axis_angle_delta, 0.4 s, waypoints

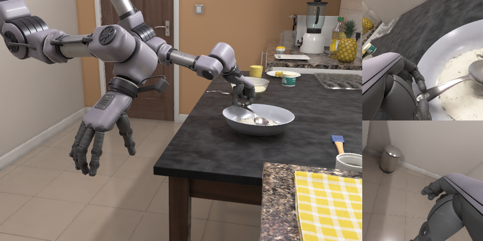R 591 -185 134, 3 0 -100, 3 -100 0, 96, tips 15 -12 123, 26 105 124, 5 106 125, -16 106 122, -40 102 103. L 482 520 70, -1 0 -100, -27 -96 1, 6, tips 14 -29 109, 22 -56 110, 5 -44 67, -12 -41 60, -27 -38 54. Base. Camera 1152 -617 456, -62 72 -32, 76 65 0

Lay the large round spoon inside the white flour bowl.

left position: -0.3 0.1 -1.5; rotation: -0.21 -0.98 0.02 0.8; gripper: 0.0; thumb: 0.2 -0.5 -0.2; index: 0.0 0.4 -0.3; middle: 0.0 0.0 0.1; ring: 0.0 0.0 0.0; little: 0.0 0.0 0.1
base: 0.0 0.0 0.0
